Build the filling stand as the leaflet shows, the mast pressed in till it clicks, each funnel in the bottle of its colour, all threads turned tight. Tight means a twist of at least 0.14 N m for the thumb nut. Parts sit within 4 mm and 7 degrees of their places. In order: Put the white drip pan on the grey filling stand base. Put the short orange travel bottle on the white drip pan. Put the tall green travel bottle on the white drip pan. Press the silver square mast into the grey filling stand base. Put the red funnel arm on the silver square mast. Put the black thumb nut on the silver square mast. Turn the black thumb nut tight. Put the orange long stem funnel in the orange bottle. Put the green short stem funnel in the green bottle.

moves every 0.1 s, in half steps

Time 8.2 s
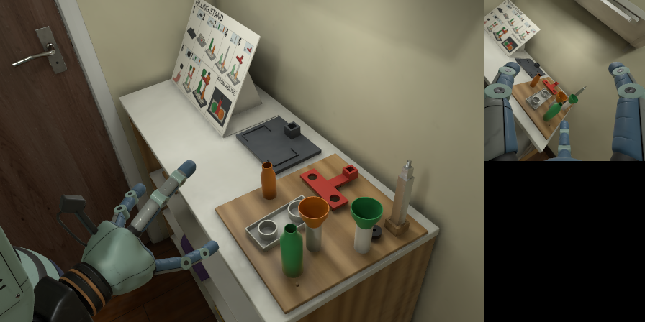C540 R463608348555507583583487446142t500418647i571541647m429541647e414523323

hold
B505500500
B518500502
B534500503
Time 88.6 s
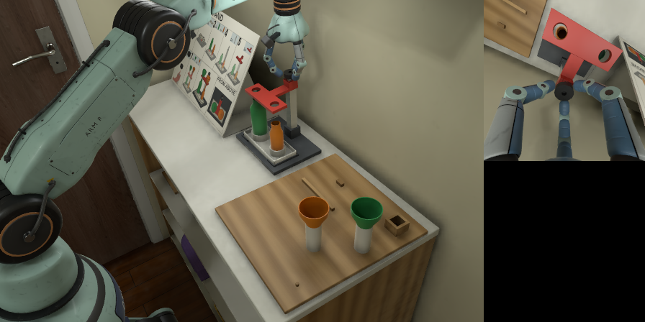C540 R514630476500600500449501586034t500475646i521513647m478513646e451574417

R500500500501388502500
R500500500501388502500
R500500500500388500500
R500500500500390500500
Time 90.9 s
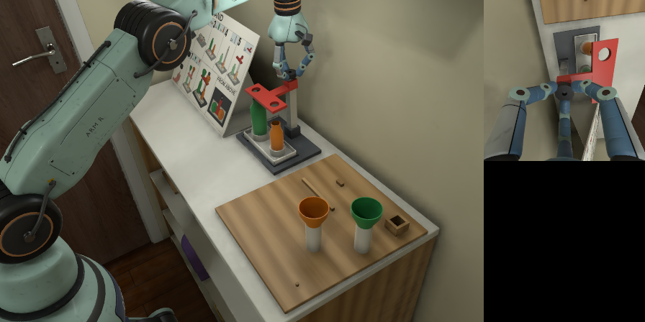C540 R514630476500600500403500526026t500479647i519510646m483511646e451574417

R500500500500612500500t500511495i486494493m511492494
R500500500499614498500i485494493m512492494
R500500500499614498500
R498500501500614500500
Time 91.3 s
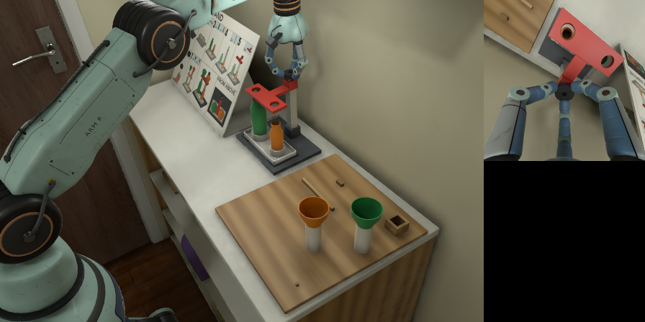C540 R514630476500600500458501591025t500479646i518510646m482511646e451574416

R500500500500612500500
R500500500500612500500
R500500500499614498500
R500500500499612498500
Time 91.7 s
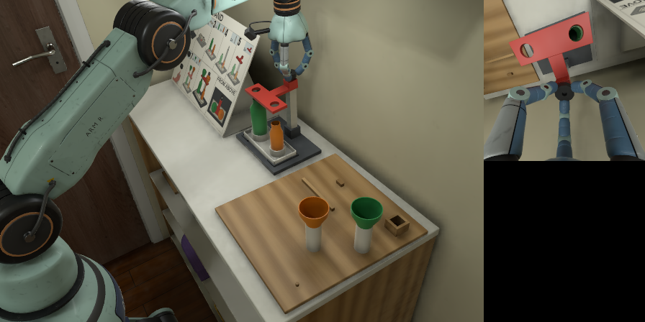C540 R514630476501600499541501591025t500479646i518510646m482511646e451574417

R501500502502612499500
R500500500502614499500
R500500500499614498500
R501500502499612498500
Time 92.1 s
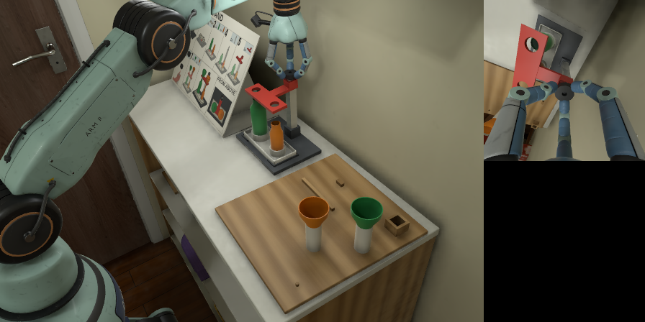C540 R514630476501600499596500528025t500479646i518510646m482511646e451574417

R500500500500612500500
R500500500500614500500
R500500500499612498500
R500500500499588498500
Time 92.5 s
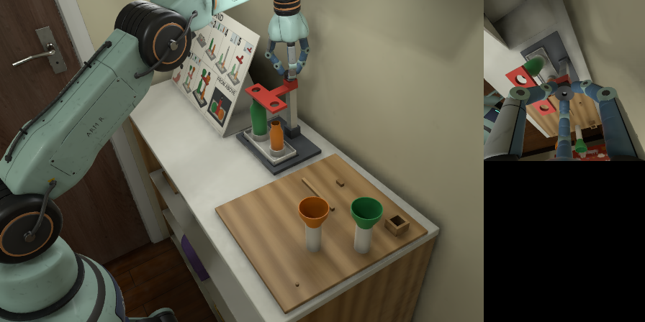C540 R514630476500600499585499447025t500479646i518510646m482511646e451575417

R500500500502542499500i486494494m512491493
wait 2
Rt500508497i490495495m509493495
Rt500503499i496498499m503498499
Rt500499500i501500500m499500500
Rt500497500i502501500m498501500
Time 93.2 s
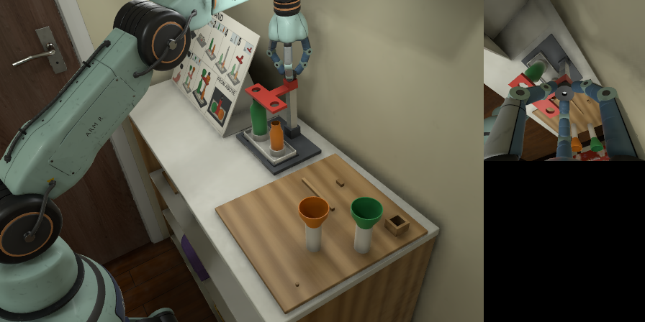C540 R514630476500600500579499439027t500478646i519511647m481511646e451574417

R500500500m498501500
hold
hold
R500500500500494500500
R500500500498478501500
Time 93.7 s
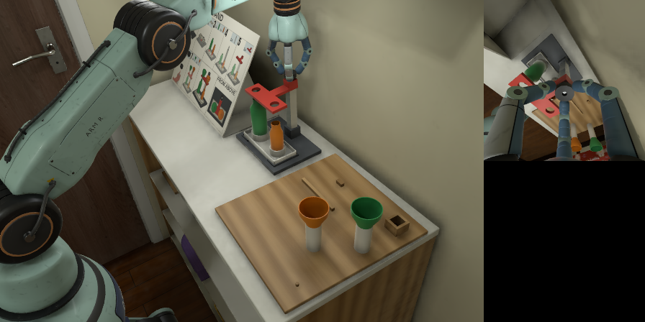C540 R514630476500600499580499440031t500476646i520511646m479512646e451574417

R500500500498442501500i501501500
R500500500500408500500t500499500
R500500500501392502500m499500500
R500500500501388502500
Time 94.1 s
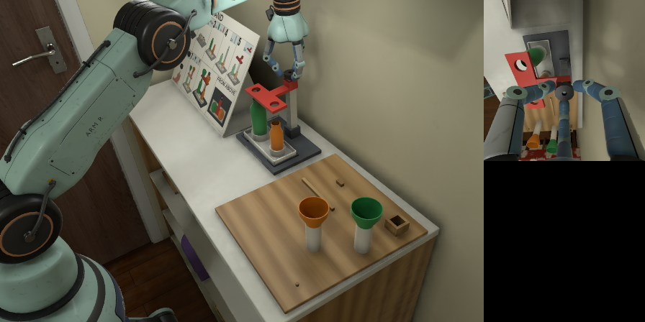C540 R514630476500600499600500498032t500475646i521512646m479512646e451575417

R500500500501390502500i501500500
R500500500500392500500
R500500500500390500500
R500500500500388500500
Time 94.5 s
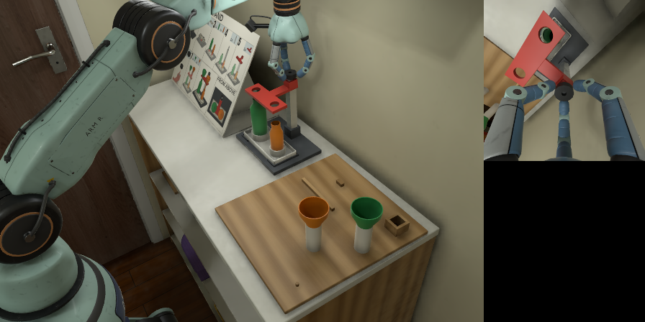C540 R514630476501600500568500573033t500475646i522512647m478512646e451574417

R500500500500388500500
R500500500499388503500
R500500500499388503500
R500500500500390500500
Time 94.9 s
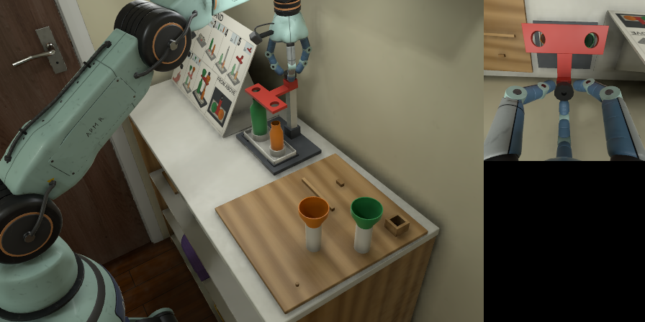C540 R514630476500600500488500599033t500475646i522512647m478512646e451575417

R500500500500390500500
R500500500500388500500
R500500500500388500500
R500500500501388502500
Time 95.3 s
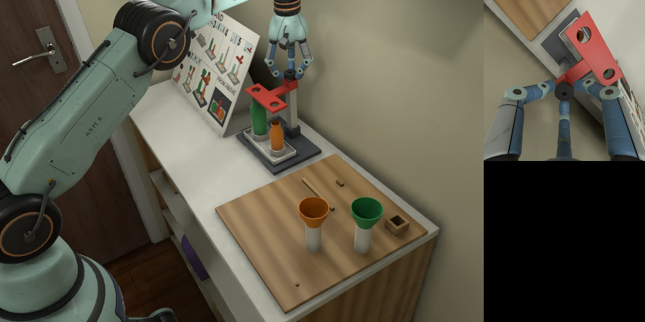C540 R514630476500600500418500557033t500475646i522512647m478512646e451574416

R500500500501390502500
R500500500500390500500
R500500500500388500500
R500500500500396500500
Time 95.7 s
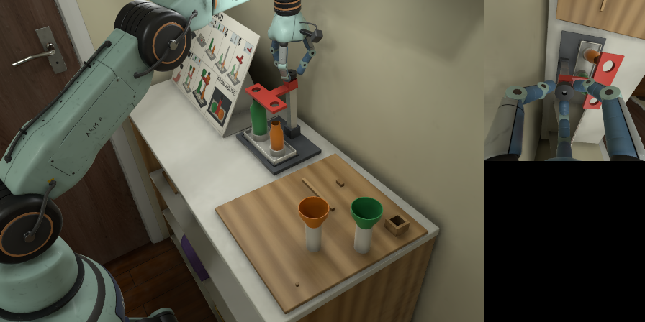C540 R514630476500600500403500476033t500475646i522512647m478512646e452575417

R500500500500436500500
R500500500500478500500
hold
hold
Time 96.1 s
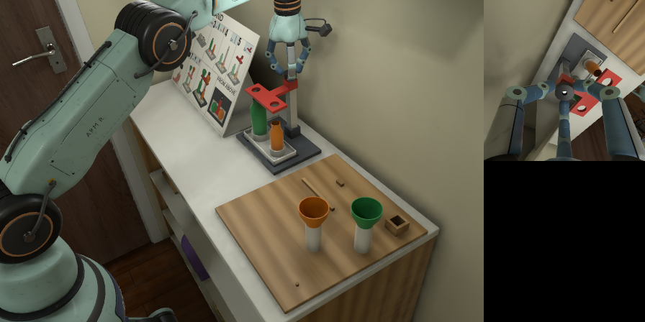C540 R514630476500600500414500449033t500475646i522512647m478512646e452575417

Rt500505500i496498500m504498500
hold
Rt500505500i496498500m504498500
Rt500501499i498499499m502499499
Rt500505497i492496496m507496496
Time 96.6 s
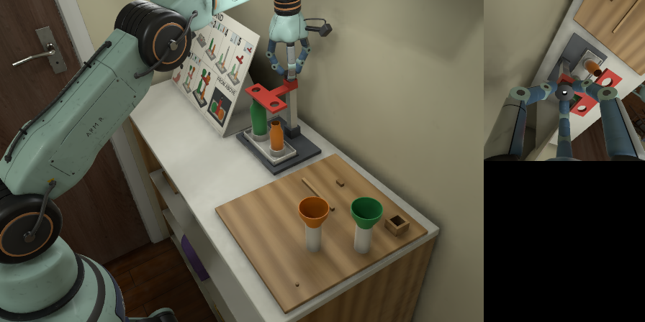C540 R514630476500600500414500449028t500479647i519511647m481511647e452575417

Rt500509496i487493494m512493494
R500500500500508500500t500511495i486492493m514492493
R500498500500548500500t500510496
R500498500499590498500
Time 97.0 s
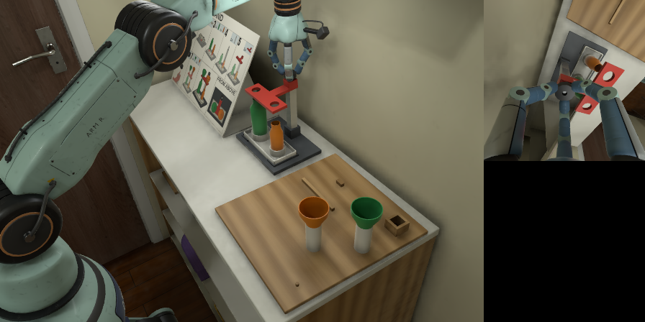C540 R514630476500600500404500473025t500480646i519510646m482511646e452575417

R500498500499610498500m512492494
R499498498500612500500
R499500498500614500500
R500500500499614498500
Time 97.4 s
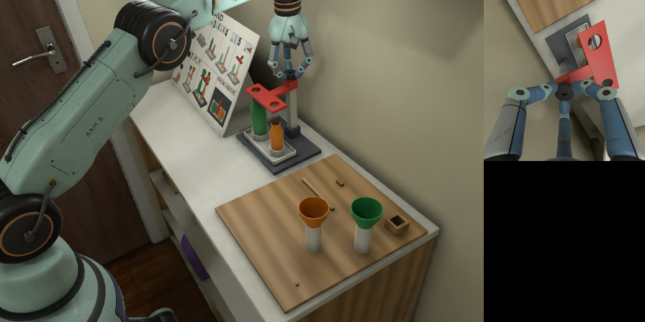C540 R514630476500600500417500556025t500480646i518510646m482510646e451574417

R500498500499614498500
R500498500500612500500
R500500500502612499500
R497500499500614500500
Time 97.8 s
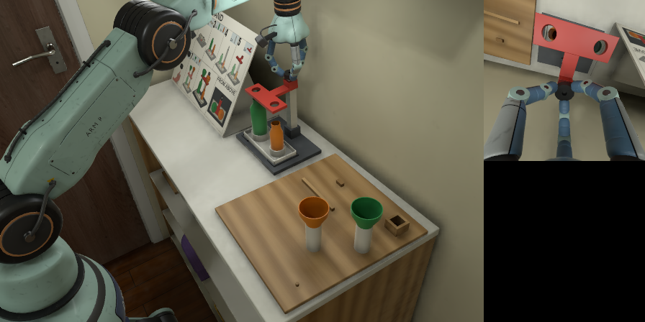C540 R514630476500600500488500599025t500480646i518510646m482510646e451574416

R497498499500614500500
R500500500499614498500
R498498501499614498500
R498498501500614500500
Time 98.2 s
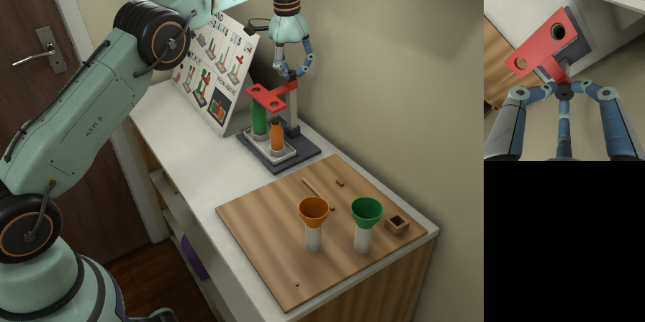C540 R514630476501600499568500573025t500480646i518510646m482510646e451574417

R498500501502614499500
R498500501499614498500
R498498501499614498500
R501500502500612500500
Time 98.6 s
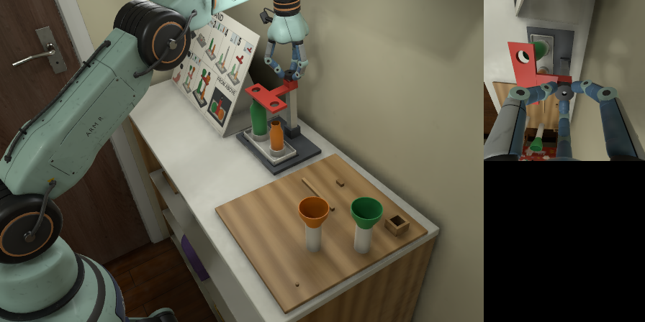C540 R514630476500600499600499496025t500480646i518510646m482510646e451574417

R500500500502614499500
R500500500501606497500
R500500500499568498500
R501498502500522500500
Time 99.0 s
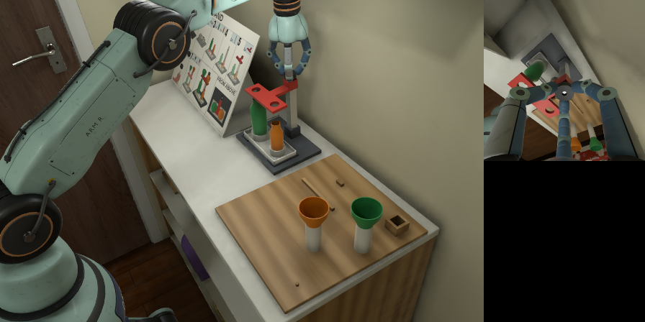C540 R514630476500600499579499438025t500480646i518510646m482510646e451574417

hold
hold
Rt500505498i494496497m507496497
R500500500t500501500i499500500m501500500
Rt500498500i502501500m498501500
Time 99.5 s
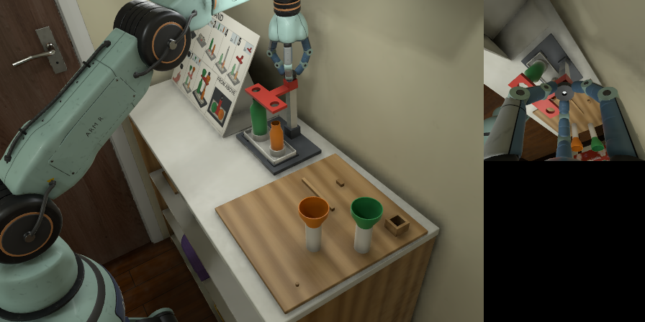C540 R514630476500600499579499438027t500479646i519511646m481511647e451574417

Rt500498500i502501500m498501500
hold
Rt500499500
R500500500500496500500
R500500500500488500500
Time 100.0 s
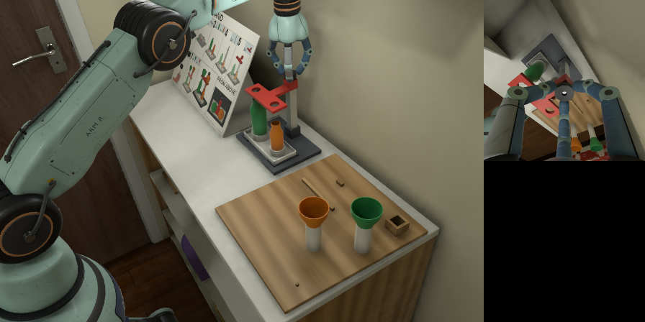C540 R514630476500600499580499440031t500477646i520512646m479512647e451574417

R500500500500462500500t500499500
R500500500500424500500i501500500
R500500500498398501500t500499500m499501500
R500500500499390503500i501501500
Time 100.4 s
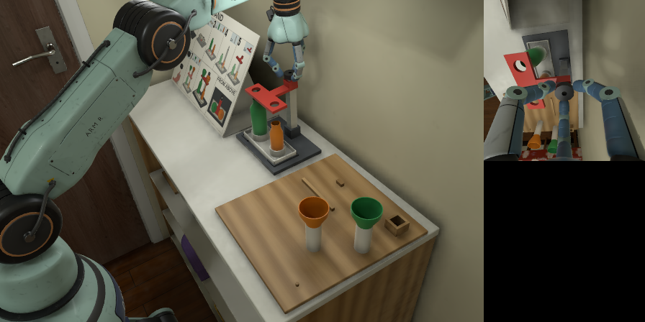C540 R514630476501600499600499497033t500476646i521512646m479512647e451574417

R500502500501386502500t500499500
R500502500501390502500
R500498500500390500500
R500500500500390500500
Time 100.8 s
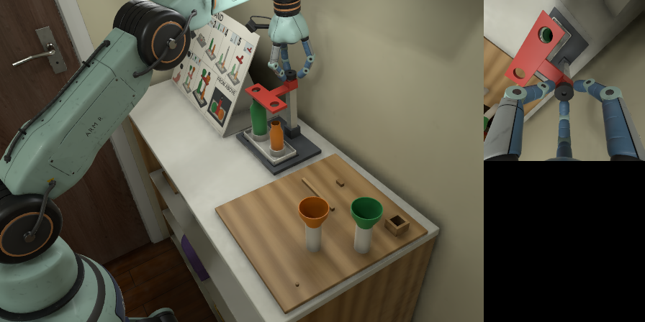C540 R514630476501600500568500573034t500475646i522513646m478513647e451574417

R498500501500386500500
R500500500501388502500
R500500500499388503500
R500500500500388500500
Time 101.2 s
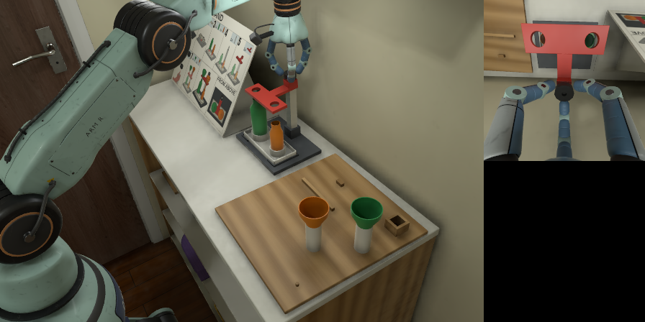C540 R514631476500600500489500599034t500475646i522513646m478513647e451574417

R500500500500390500500
R500500500500390500500
R500500500500390500500
R500500500500390500500
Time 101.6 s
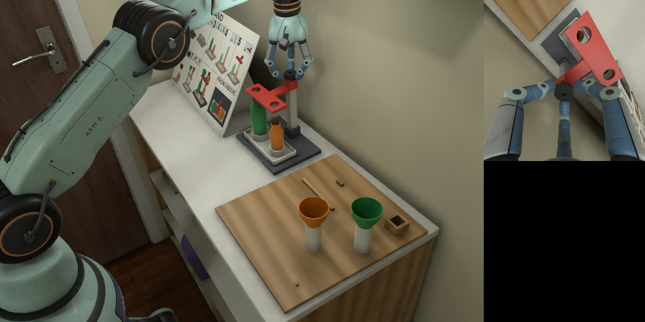C540 R514630476500600500418500557034t500475646i522513646m478513647e451574416

R500500500500390500500
R500500500500388500500
R500500500498388501500
R500500500498390501500
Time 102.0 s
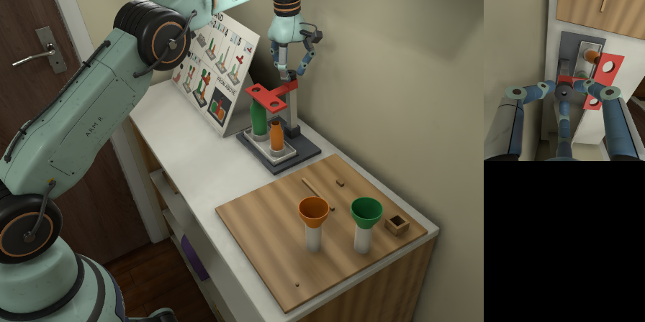C540 R514630476500600499403500475034t500475646i522513646m478513647e451574417

R500500500501414502500
R500500500501460502500
R500500500500490500500
hold
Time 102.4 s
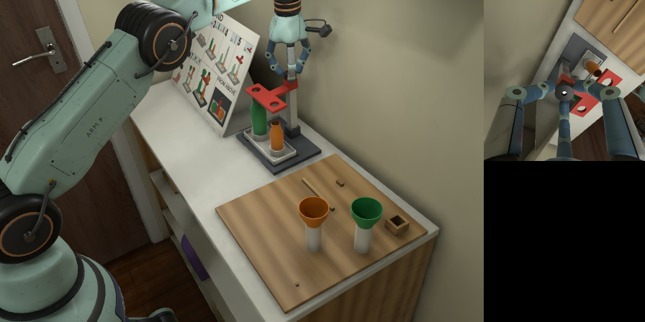C540 R514630476500600499414499449034t500475646i522513646m478513647e452575417

R500500500
Rt500504500i496498500m504498500
hold
Rt500504500i496498500m504498500
Rt500499500i501500500m504497500
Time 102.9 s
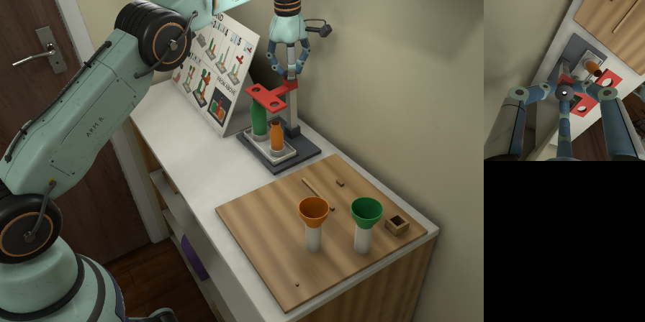C540 R514630476500600499414500449029t500477647i520512647m482510647e451575417

Rt500502499i498498499m502499499
Rt500506498i492495497m507496497
Rt500509497i489494495m509495495
hold
R500500500500526500500
R500500500500572500500i491495496
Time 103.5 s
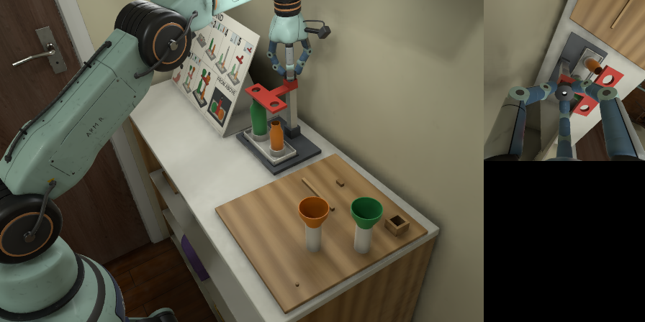C540 R514631476500600499407500463026t500479646i519510646m483510646e452575417

R500500500500602500500
R500500500499612498500
R500500500499612498500t500509496i488495495m510493495
R500500500500616500500t500510496i487494494m512492494
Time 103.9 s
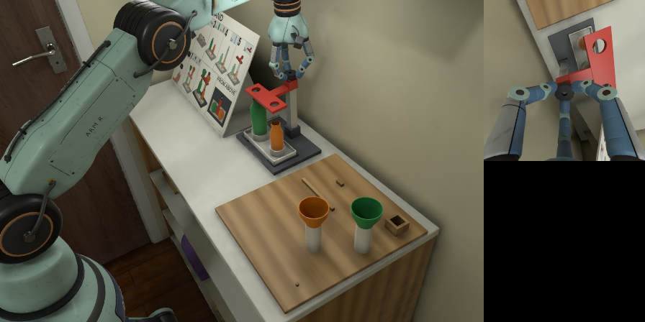C540 R514631476500600500411500546026t500479646i519510646m483510646e451574417

R500500500500614500500i486494494
R500500500499614498500
R498500501499614498500t500510496
R498500501502614499500
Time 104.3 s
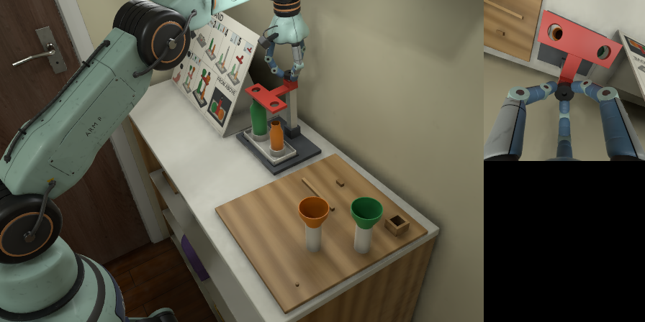C540 R514631476501600499478501598025t500479646i518510646m483510646e451574417

R500500500502614499500
R500500500500612500500
R500500500500612500500
R500500500499612498500
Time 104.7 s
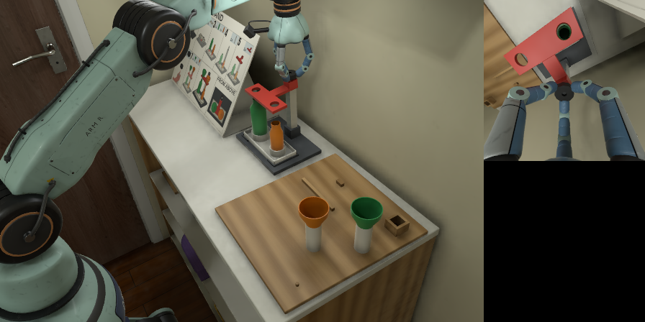C540 R514631476500600500559500581025t500479646i518510646m482510646e451574416

R500500500499614498500
R500500500500616500500
R500500500500612500500
R500500500499612498500
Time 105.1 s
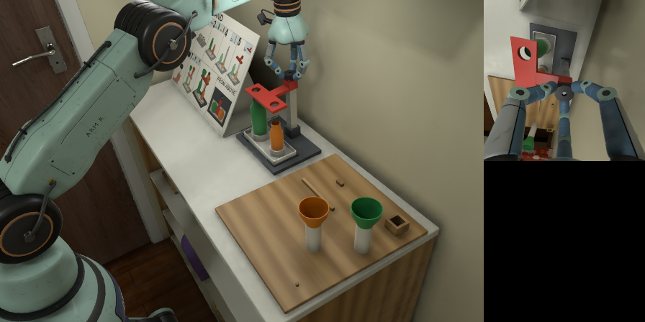C540 R514631476500600499600500506025t500479646i518510646m482510646e451575417

R500500500499612498500
R500500500502612499500m512491494
R500500500502588499500
R500500500500542500500
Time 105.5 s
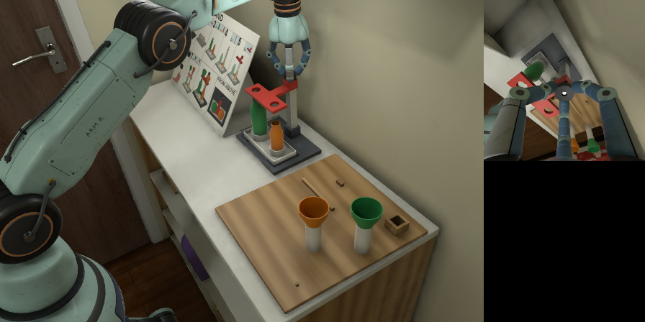C540 R514631476500600499580500439025t500479646i518510646m482510646e451574417

Rt500509496i489496495m511493494
Rt500507497i491497496m509494495
hold
Rt500506498i492497497m508494497
Rt500503499i497498499m503498499
Rt500499500i501500500m499500500
Rt500497500i502501500m498501500
Ri502501500
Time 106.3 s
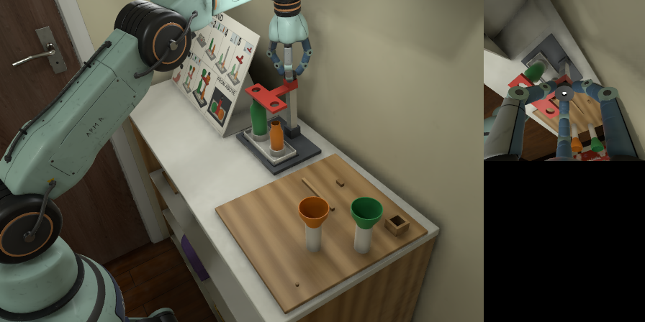C540 R514631476500600499579500439030t500476646i520512646m480511647e451575417

hold
Rm499501500
R500500500500494500500m499501500
R500500500500484500500i501500500m499501500
R500500500500450500500
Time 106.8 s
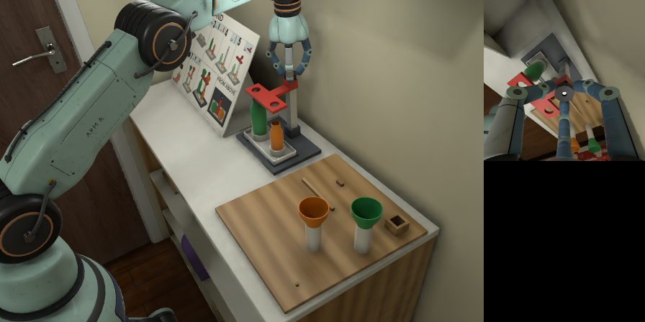C540 R514631476500600499582500443032t500476646i521512646m479512647e451575417

R500500500500412500500t500499500
R500500500500394500500
R500500500500390500500
R500500500501388502500
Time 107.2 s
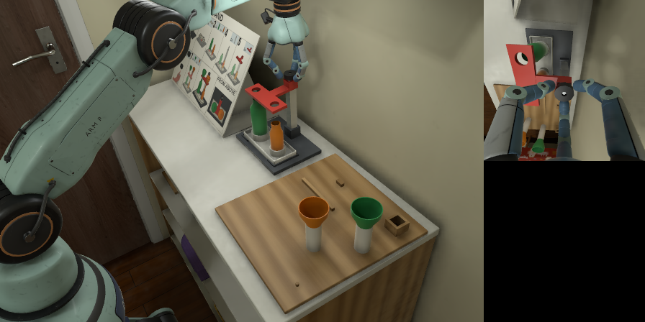C540 R514631476501600499599499514033t500475646i521512647m479512647e451574416

R500500500499388503500
R500500500500388500500
R498500501500388500500
R500500500500388500500
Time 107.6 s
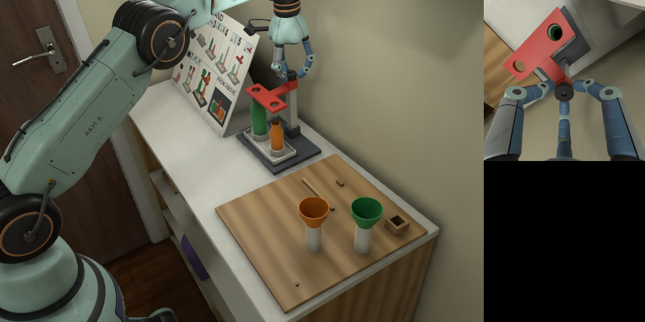C540 R514631476501600500555500584033t500475646i521512647m479512647e451574416

R500500500500388500500
R500500500499390503500
R500500500499390503500
R500502500500390500500
